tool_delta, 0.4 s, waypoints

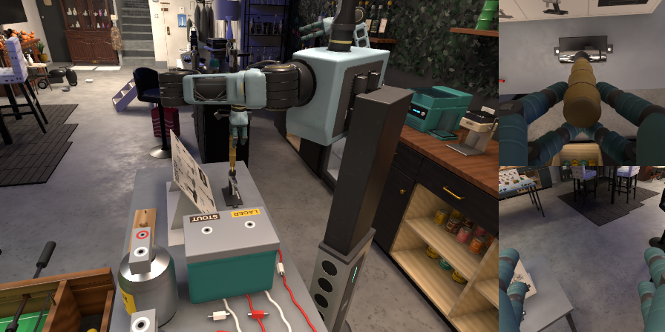R 252 97 1404, -90 35 25, 29 7 95, 112, tips 19 -66 131, 19 66 131, -19 66 131, -19 -66 131. L -25 470 1031, 0 100 0, -20 0 98, 20, tips 19 18 131, 19 -18 131, -19 -5 127, -19 6 127. Base. Camera 735, 2 49 87, 100 -4 0

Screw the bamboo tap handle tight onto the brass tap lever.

R500499500500500500500 L503489500500500562486t500492498i500511497m500504498r500496498 B500500500
